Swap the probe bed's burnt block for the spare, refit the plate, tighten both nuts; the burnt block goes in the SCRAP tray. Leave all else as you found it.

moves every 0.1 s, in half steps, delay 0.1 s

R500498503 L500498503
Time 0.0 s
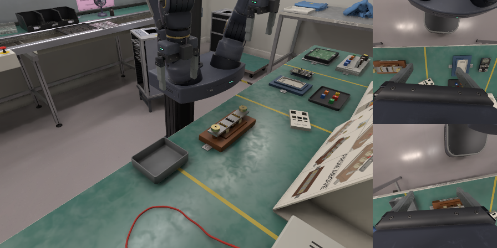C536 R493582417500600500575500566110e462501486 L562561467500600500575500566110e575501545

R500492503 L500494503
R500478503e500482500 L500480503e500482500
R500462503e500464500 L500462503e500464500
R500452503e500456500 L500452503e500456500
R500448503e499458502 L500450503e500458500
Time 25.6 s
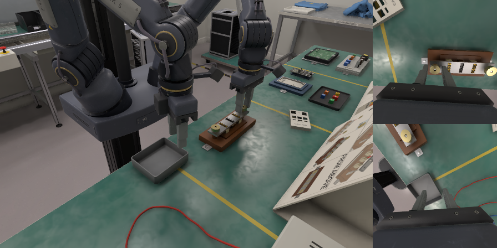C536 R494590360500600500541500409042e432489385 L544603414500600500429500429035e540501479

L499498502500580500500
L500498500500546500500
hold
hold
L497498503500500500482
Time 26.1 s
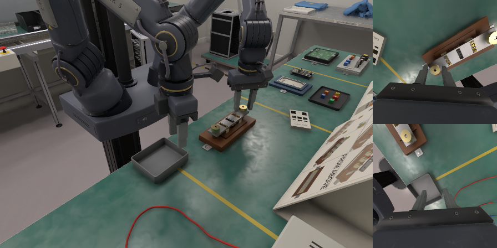C536 R494590360500600500541500409042e432489385 L544603414500600500402500480035e543503481

hold
hold
hold
L498500499
hold
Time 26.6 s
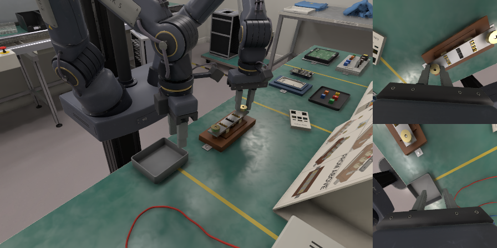C536 R494590360500600500541500409042e432489385 L544603414500600501402500481024e543503481

L498500499500494500500
L498500499500468500500
L499500502498436499504
L499500502498410499500
L499500502500396500500
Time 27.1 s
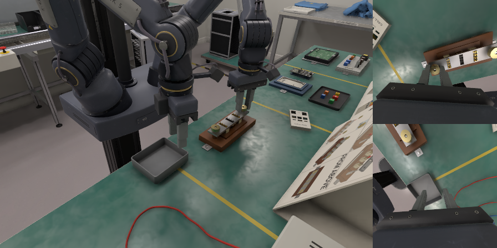C536 R494590360500600500541500409042e432489385 L544603414500600500413500451023e542502480

L499500502500388500500
L499500502500390500500e471482485
L499500502500388500500
L499500502500388500500
L499500502500388500500
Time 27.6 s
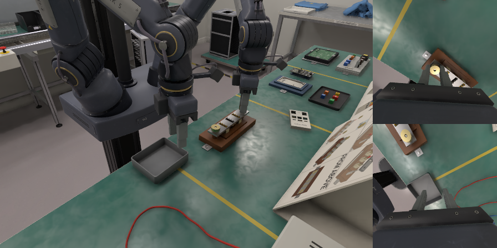C536 R494590360500600500541500409042e432489385 L544603414500600500496500400023e535498476

L499500502500386500500
L499500502500388500500
L499500502501388498500
L497500503501386498500
L497500503500386500500
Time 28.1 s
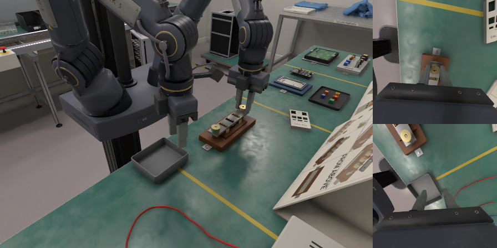C536 R494590360500600500541500409042e432489385 L544603414500600500578500438023e529495473

L497500503500386500500
L497500503500388500500
L497500503500390500500
L497500503500388500500
L497500503500388500500
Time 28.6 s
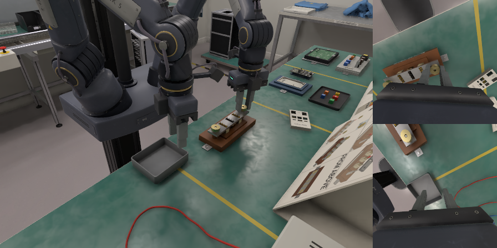C536 R494590360500600500541500409042e432489385 L544603414500600500589500546023e522493469

L497500503500388500500
L497500503500388500500
L497500503500388500500
L497500503500388500500
L497500503500386500500
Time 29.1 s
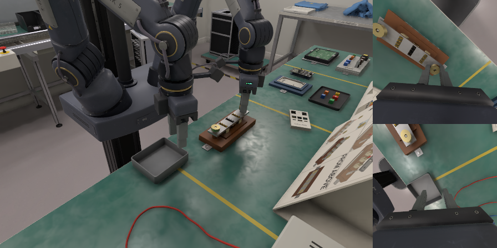C536 R494590360500600500541500409042e432489385 L544603414500600500517500599023e515491464

L497500503502386501500
L497500503502390501500e459502467
L497500503500390500500
L497500503501388498500
L497500503500388500500
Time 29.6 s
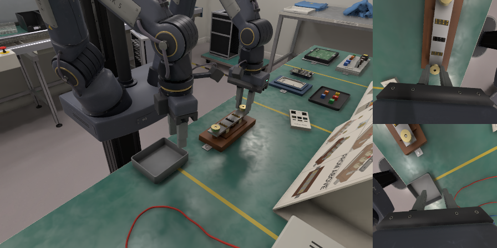C536 R494590360500600500541500409042e432489385 L544603414500600500417500555023e505491457

L497500503500390500500
L497500503502388501500
L499500502502390501512
L499500502501404498500
L499500502501420498500
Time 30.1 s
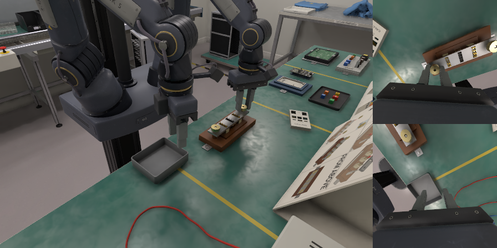C536 R494590360500600500541500409042e432489385 L544603414500600500409500459023e494494448

L499500502500452500500
hold
hold
hold
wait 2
L499498502500532500500
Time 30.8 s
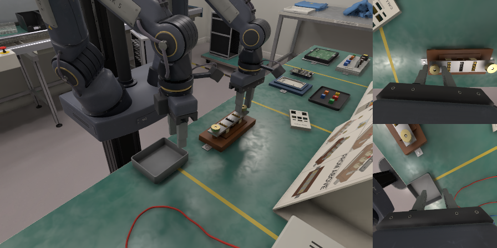C536 R494590360500600500541500409042e432489385 L544603414500600500425500434035e490496445

L499498502500566500500
L500498503500590500500
L500500503500606500500
L499500502500612500500
L499498502500612500500
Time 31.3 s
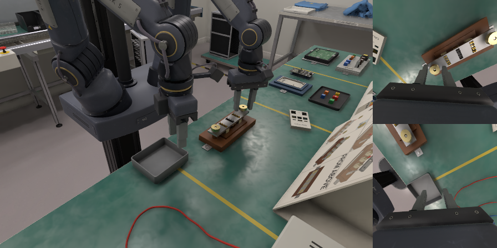C536 R494590360500600500541500409042e432489385 L544603414500600500401500490035e496493450

L499498502500612500500
L499498502499612502500
L499498502499612502500
L500498503500610500500
L499498502500610500500
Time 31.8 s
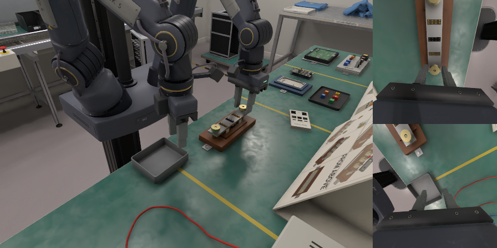C536 R494590360500600500541500409042e432489385 L544603414500600500441500581035e507491459

L499500502500614500500
L499500502500614500500
L499498502500612500500
L499498502500612500500
L499498502500612500500
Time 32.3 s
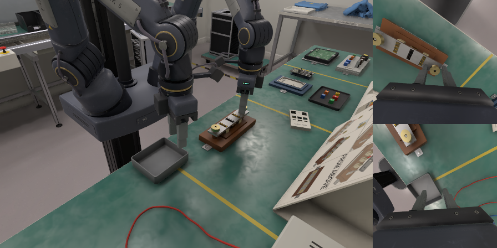C536 R494590360500600500541500409042e432489385 L544603414500600500539500592035e516491465

L499500502500610500500
L499500502500614500500
L500498503500614500500
L500498503500610500500
L499498502500610500500
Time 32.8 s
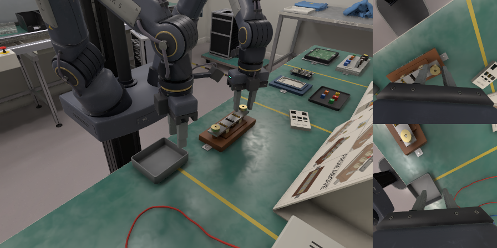C536 R494590360500600500541500409042e432489385 L544603414500600500599500513035e524493470

L497500500500612500500
L499500502500612500500
L499500502500612500500
L499498502500612500500
L499498502500610500500
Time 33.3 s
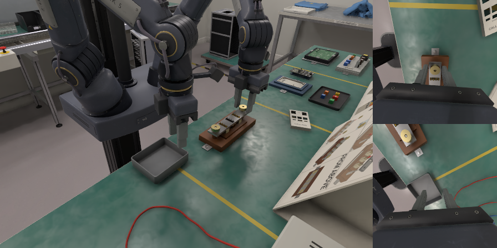C536 R494590360500600500541500409042e432489385 L544603414500600500569500428035e531496474

L499498502500610500500
L499500502500610500500
L499500502500612500500
L499498502500612500500
L499498502500612500500
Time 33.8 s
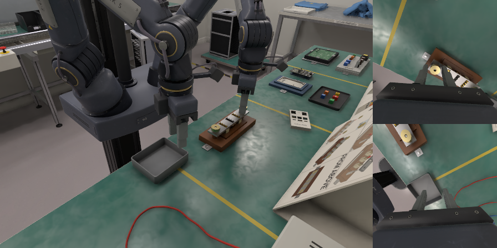C536 R494590360500600500541500409042e432489385 L544603414500600500464500407035e537499478

L499500502500608500500
L497500500499600502500
L499498502499582502500
L499498502500546500500
L499500502500516500500
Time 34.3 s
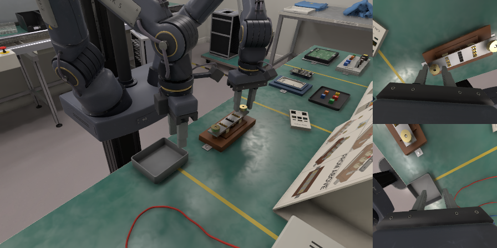C536 R494590360500600500541500409042e432489385 L544603414500600500404500473035e543503481

hold
L499498502500500500482
hold
hold
hold
hold
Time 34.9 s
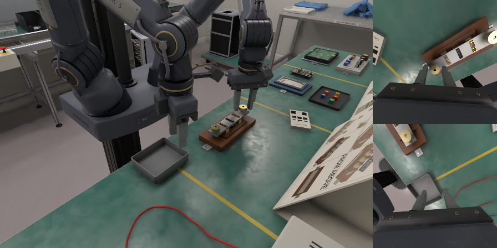C536 R494590360500600500541500409042e432489385 L544603414500600500402500481030e543503481

hold
L499500502500494500500
L499500502500468500500
L499500502500436500500
L499500502500410500500
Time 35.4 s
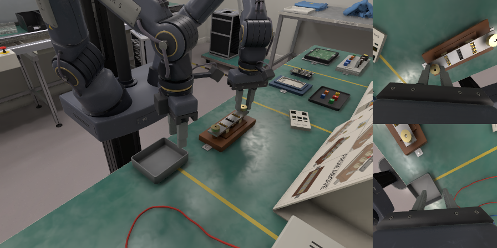C536 R494590360500600500541500409042e432489385 L544603414500600500404500471025e543503481

L499500502500396500500
L499500502501388498500e471482482
L499500502501390498500
L499500502500388500500
L499500502500390500500
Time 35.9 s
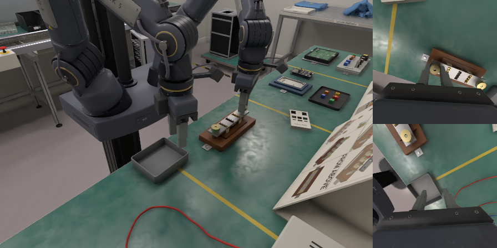C536 R494590360500600500541500409042e432489385 L544603414500600500467500406025e536499478

L499500502501388498500
L500500503501388498500
L500500503500388500500
L500500503500390500500
L499500504500388500500
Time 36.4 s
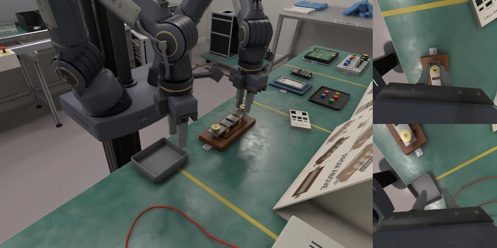C536 R494590360500600500541500409042e432489385 L544603414500600500556500417025e530496474

L499500504500386500500
L499500504502386501500
L497500503502388501500
L497500503502388501500
L497500503502388501500
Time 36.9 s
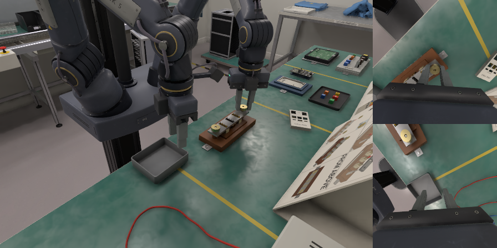C536 R494590360500600500541500409042e432489385 L544603414500600500599500516025e524493470

L497500503500386500500
L497500503500388500500
L497500503502390501500
L497500503502388501500e464496471
L497500503500388500500
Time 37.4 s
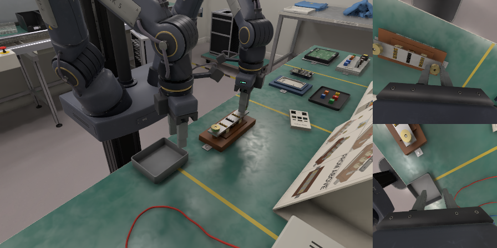C536 R494590360500600500541500409042e432489385 L544603414500600500536500593025e517491465

L496500502500386500500
L496500502500386500500
L496500502500390500500
L496498502500388500500
L496498502500388500500
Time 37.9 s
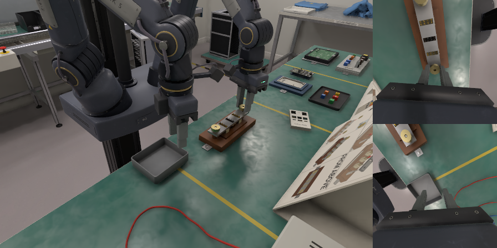C536 R494590360500600500541500409042e432489385 L544603414500600500446500584025e507491459

L497498500500388500500
L499498502500388500500
L499496502500390500500
L499496502500390500500
L499496502500400500500
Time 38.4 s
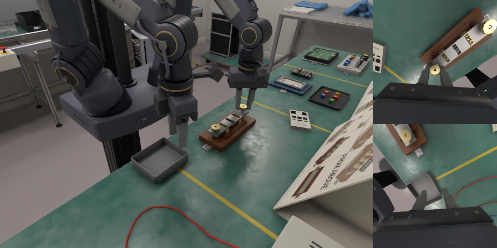C536 R494590360500600500541500409042e432489385 L544602414500600500401500487025e496493451

L499498502500422500500e465518467
L499498502500454500500
L499498502501484498500
hold
hold
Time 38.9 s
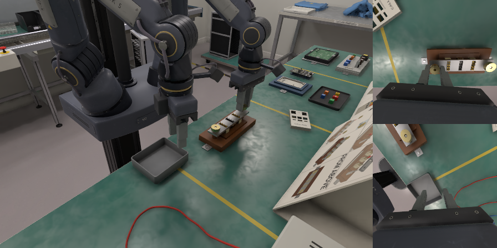C536 R494590360500600500541500409042e432489384 L544602414500600500425500434025e489496444

L499488502
L500476503499504502500
L503466505499518502500
L507464508500538500500
L510472513500570500500
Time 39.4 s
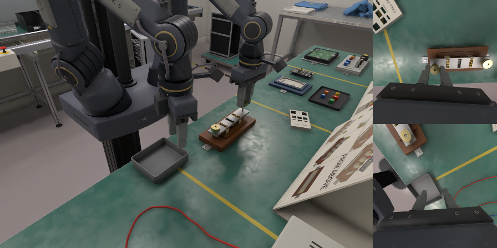C536 R494590360500600500541500409042e432489385 L544598414500600500422500438025e489494447

L512488517500594500500
L515498520500604500500
R502500504500504500500 L516498518500606500500
R513498516500514500500 L516498518500606500500
R528498532500524500500 L515498520500606500500
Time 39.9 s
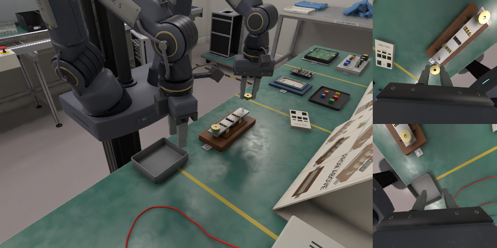C536 R494590360500600500540500408042e433489385 L548594418500600500401500516025e498489458

R547498553500540500500 L515498520499606502500
R560498569500554500500 L515498520499608502500
R570498576500560500500e560502540 L516500518500608500500
R567502577502560501500e572500570 L515500517500606500500
R560506569500556500500e583502610 L512498517500598500500
